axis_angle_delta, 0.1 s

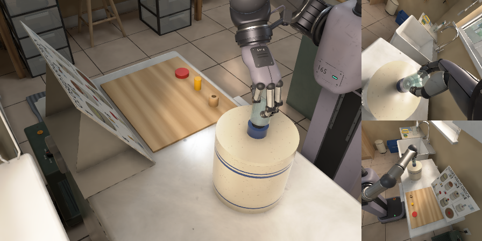R 489 121 253, 0 0 -100, 28 96 0, 33, tips 12 15 104, 20 61 105, 5 60 105, -9 36 47. Base. Camera 875 481 684, -36 -64 -68, -86 51 -2

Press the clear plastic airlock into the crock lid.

position: 0.0 0.0 -0.5; gripper: 1.8; thumb: 0.2 1.7 -0.3; index: -0.1 -0.9 -0.2; middle: 0.0 -0.8 -0.2; ring: 0.0 0.0 0.0
base: 0.0 0.0 0.0
